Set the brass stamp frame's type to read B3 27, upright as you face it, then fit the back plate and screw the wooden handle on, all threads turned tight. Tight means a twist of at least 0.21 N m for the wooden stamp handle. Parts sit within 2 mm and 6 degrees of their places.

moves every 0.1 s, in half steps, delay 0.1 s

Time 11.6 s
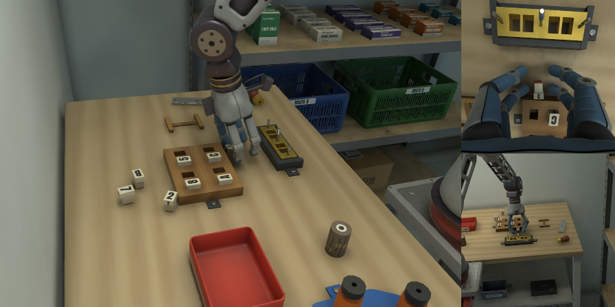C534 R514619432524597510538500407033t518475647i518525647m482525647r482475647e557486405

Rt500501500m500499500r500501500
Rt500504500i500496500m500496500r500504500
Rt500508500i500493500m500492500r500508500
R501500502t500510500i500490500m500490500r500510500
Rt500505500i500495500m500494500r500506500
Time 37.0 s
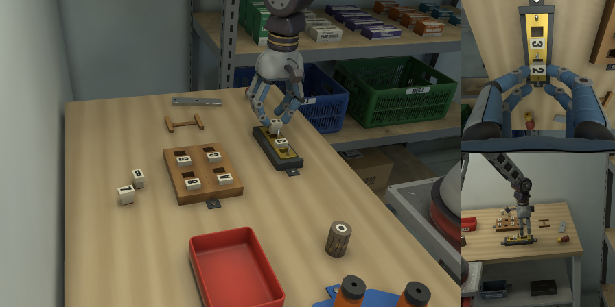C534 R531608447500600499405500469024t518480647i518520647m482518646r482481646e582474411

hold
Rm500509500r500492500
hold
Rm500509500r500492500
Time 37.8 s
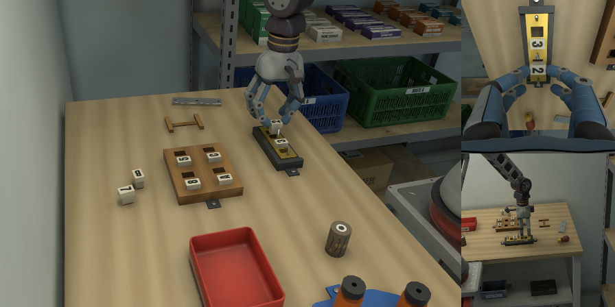C534 R531608447500600500405500469024t518480647i518520647m482531646r482469647e582474411

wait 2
R499500498
R499500498502498501500
hold
R502502499
R502510499
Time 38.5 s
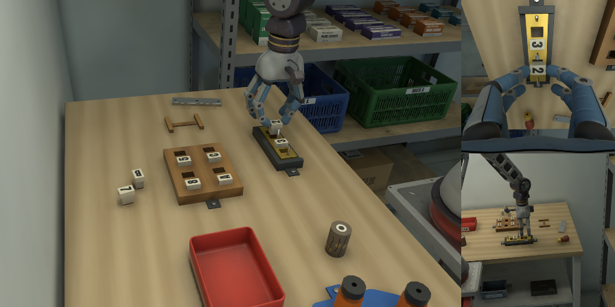C534 R531608447500600501405500469024t518480647i518520647m482531646r482469647e582474410

R500516500
R500520500
R500518500
R500518500
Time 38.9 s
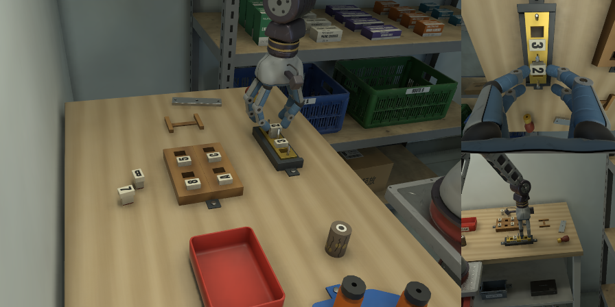C534 R531611447500600501405500469024t518480647i518520647m482531646r482469647e580475411

R500516500
R500510500
hold
hold
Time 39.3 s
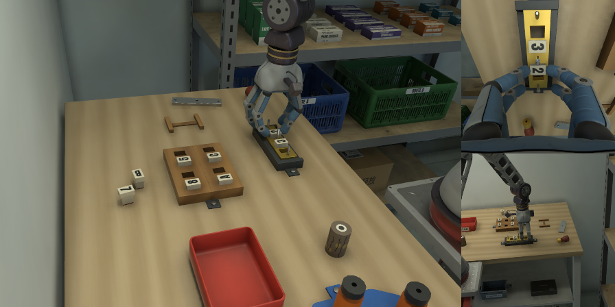C534 R531614447500600500405500469024t518480647i518520647m482531646r482469647e578476413

R500500500i500499500
Rt500501500
Rt500499500i500501500
Rm500501500r500499500
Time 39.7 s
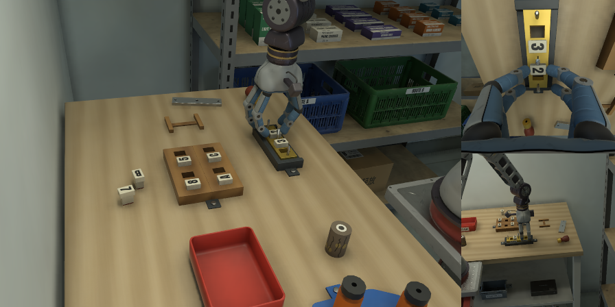C534 R531614447500600501405500469024t518480647i518521647m482531646r482469647e578476413

Rt500498500i500501500m500502500r500498500
Rt500497500i500503500m500503500r500497500
Rt500491500i500509500m500506500r500494500
Rr500495500
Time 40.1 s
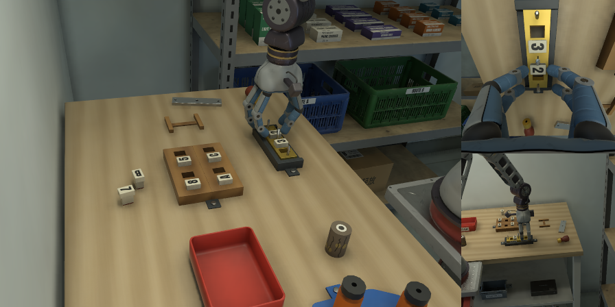C534 R531614447500600501405500469029t518477647i518523647m482533646r482467647e578476413

Rm500503500r500498500
Rm500500501r500501500
R500498500m500498500r500502500
R500482500m500497500r500503500
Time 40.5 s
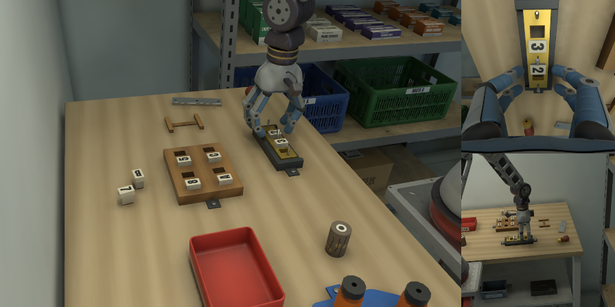C534 R531614447500600501405500469044t518470647i518530647m482536647r482464647e578476413

R498462499m500497500r500503500
R495436497500504500500m500497500r500503500
R487424491500510500500m500497500r500503500
R461436474498528501500m500497500r500503500
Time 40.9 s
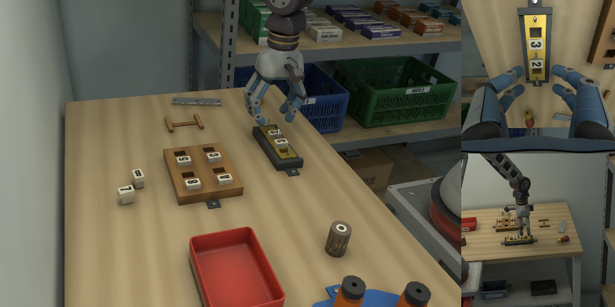C534 R531605446500600501404500471044t518470647i518530647m482533647r482467647e583474409

R432464455498546499500m500497500
R416486443499558498500
R413496440500560500500
R413500440498560501500
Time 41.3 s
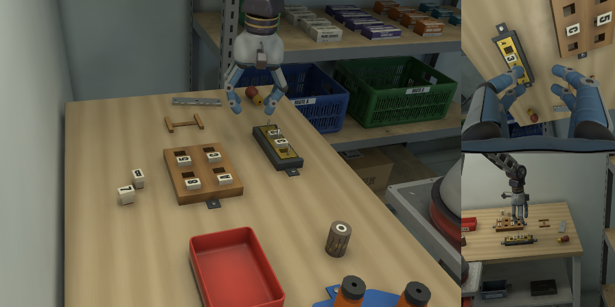C534 R514597436501600501400500509044t518470647i518530647m482530647r482469647e579474403

R411502441498560501500
R413502440498562501500
R413500438501560502500
R415500438501560502500
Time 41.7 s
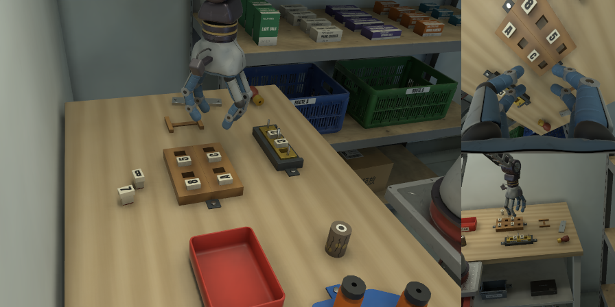C534 R496598423501600500413500550044t518470647i518530647m482530647r482469647e568478400

R415500438499560502500
R415500440498558501500
R417502439498556501500
R428520446500550500500
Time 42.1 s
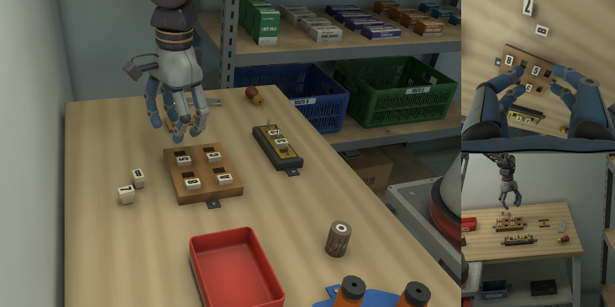C534 R481598412501600500437500578044t518470647i518530647m482530647r482469647e560482397

R444536458501540502500
R466544477501522502500
R487536491499508502500
R498522499
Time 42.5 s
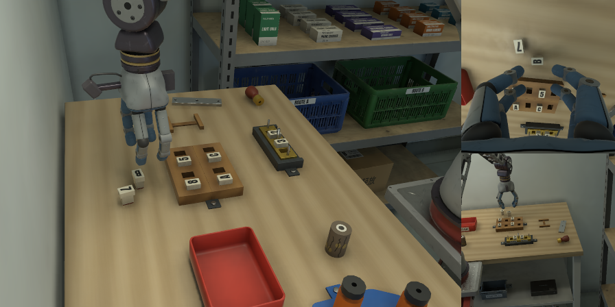C534 R471605405500600500457500590044t518470647i518530647m482530647r482469647e550490394

hold
R500500500500500500500
hold
R500502500
R502512501
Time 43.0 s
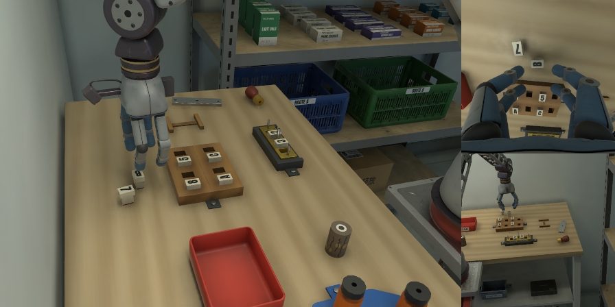C534 R470607404500600500457500590044t518470647i518530647m482530647r482469647e548491394

R502526501
R502538501
R501544502
R501538502
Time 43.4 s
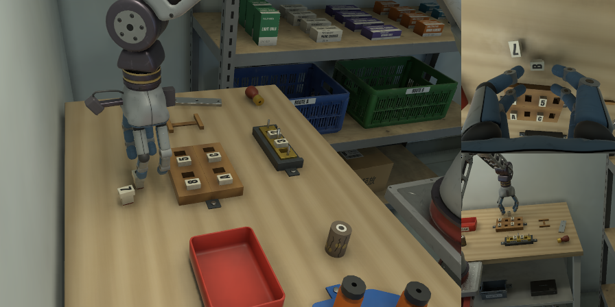C534 R471612405500600500457500590044t518470647i518530647m482530647r482469647e547492394

R500530500
R500514500
R500506500
hold
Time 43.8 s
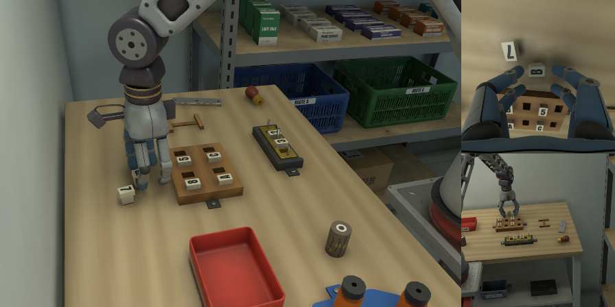C534 R471617405500600500457500590044t518470647i518530647m482530647r482469647e544495395

hold
Rt500505500i500495500m500496500r500504500
Rt500508500i500492500m500493500r500507500
R499502498t500511500i500489500m500490500r500510500
Rt500511500i500489500m500489500r500511500
Rt500506500i500494500m500493500r500511500
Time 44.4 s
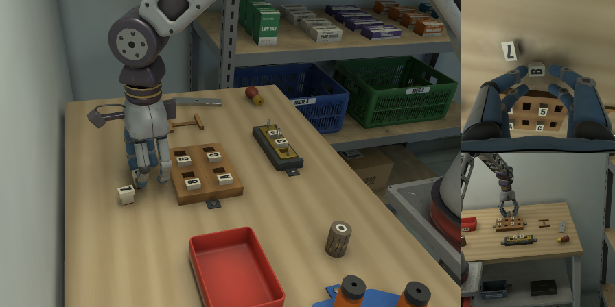C534 R471618405500600500457500590026t518480647i518522647m482522647r482477647e544495395

Rt500501499i500498499m500495500r500505500
Rt500505498i500494498m500498499r500502499
R500496500t500509497i500488496m500492497r500506497
R500480500t500514495i500482493m500487494r500512494
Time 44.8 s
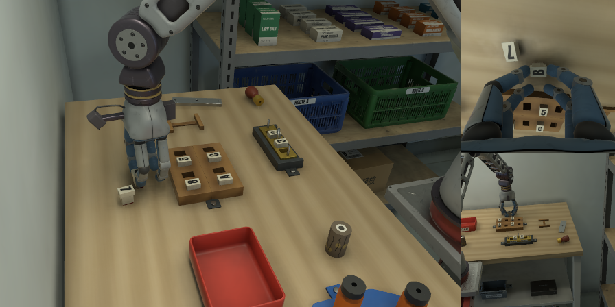C534 R471618405500600500457500590023t518481647i518520647m482517647r482484647e544495395

R502458499t500514495i500479492m500486494r500513494
R502430501500502500500m500491496r500509496
R511412503500508500500m500496499r500505499
R541424511500528500500i500480493r500504499
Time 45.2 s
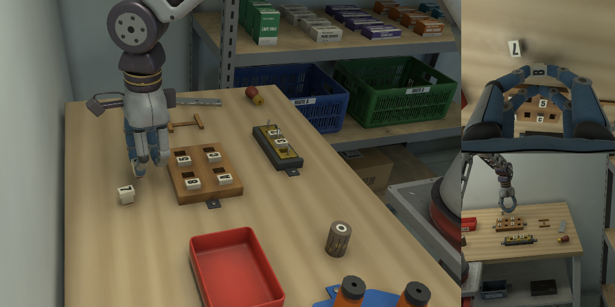C534 R471610405500600500458500591020t518483647i518519647m482506642r482493642e548491394

R573448520499548498500
R593476526499564498500
R603492530500572500500
R607500531500576500500
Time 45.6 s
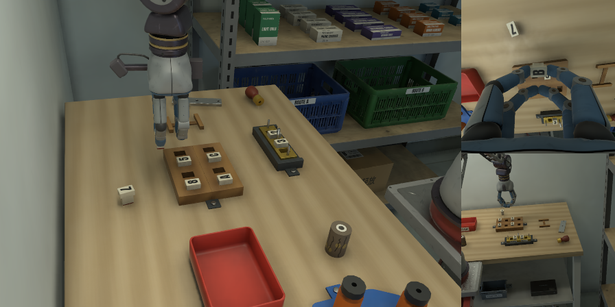C534 R484598408500600500487500599020t518483647i518519647m482506643r482494643e561481395

R607500531499576498500
R605500531499576498500
R605500531499576498500
R603500532500576500500
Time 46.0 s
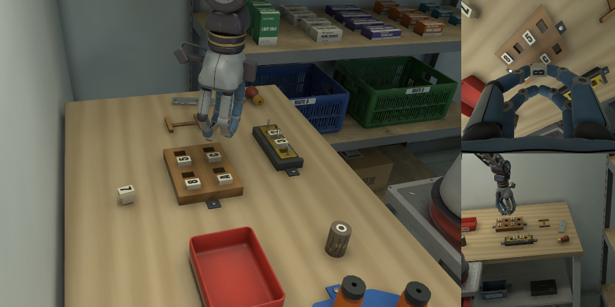C534 R506598414500600500540501592020t518483647i518519647m482506643r482494643e576474396

R600502533501576498500
R598502535501576498500
R594508535499574498500
R573530526500556500500
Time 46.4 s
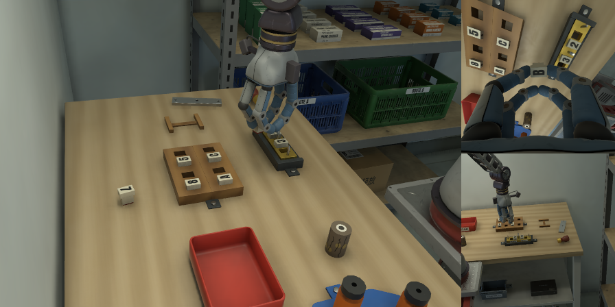C534 R527598421500600500582500557020t518483647i518519647m482506643r482494643e590469396

R544554516502534499500
R519558507501516498500
R507544502
R500524500
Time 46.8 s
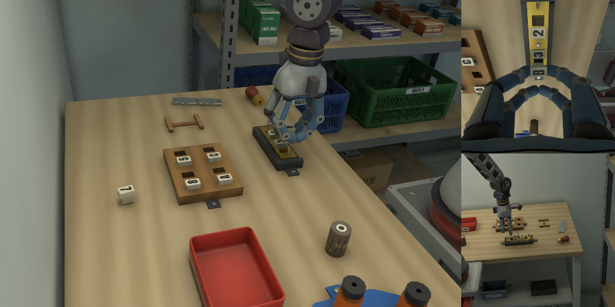C534 R538607425500600500595500531020t518483647i518519647m482506643r482494643e590469399

R500508500
hold
hold
R498500499501498496500
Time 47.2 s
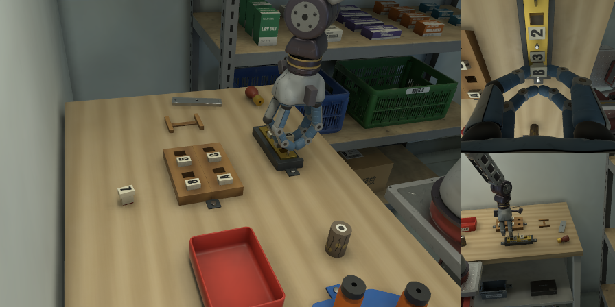C534 R538610425500600500595500531020t518483647i518519647m482506643r482494643e588470400

R497500497504498493500
R497500497504498493500
R499500498
R500506500
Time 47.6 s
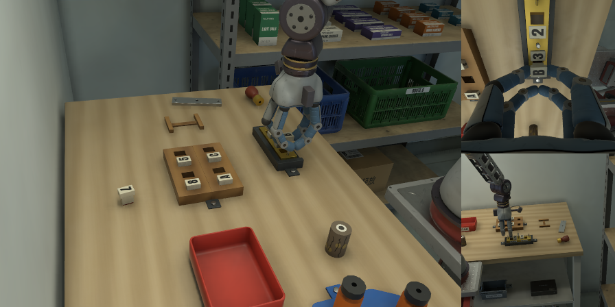C534 R538610425504600502595495532020t518483647i518519647m482506643r482494643e586471400

R500510500
R500514500
R500516500
R500518500
